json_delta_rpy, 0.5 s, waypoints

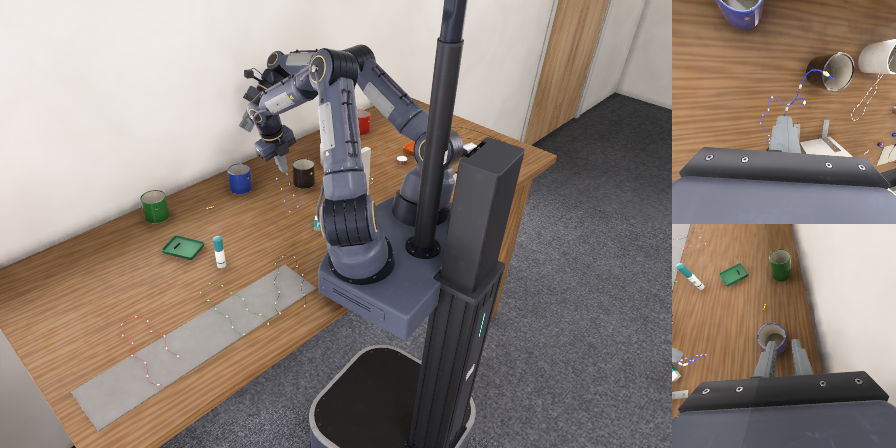R 691 -92 194, 12 66 -74, 98 -18 0, 22. L 484 -36 146, -2 -26 -97, -23 -94 26, 0. Base. Camera -504 991 1011, 48 -63 -61, -79 -61 1

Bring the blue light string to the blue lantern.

{"right": {"position": {"x": -0.1, "y": -0.2, "z": 0.0}}, "left": {"position": {"x": -4.7, "y": -1.1, "z": -79.6}, "rotation": {"roll": 10.7, "pitch": -1.3, "yaw": 0.3}}, "base": {"forward": 0.1, "left": 0.1, "turn_left": 0.0}}
